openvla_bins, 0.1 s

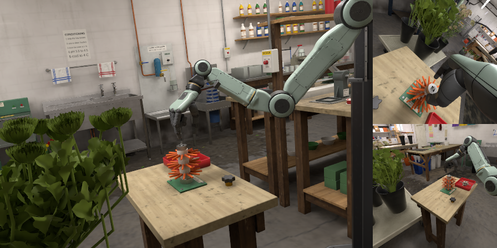R 1 32 1215, 11 97 21, -80 21 -55, 34, tips 19 20 148, 20 93 150, 8 52 89, -13 48 80. Camera 508, -12 -97 -21

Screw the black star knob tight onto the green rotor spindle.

145 129 122 128 132 129 74 128 128 128 128 128 128 128 128 128 128 128 128
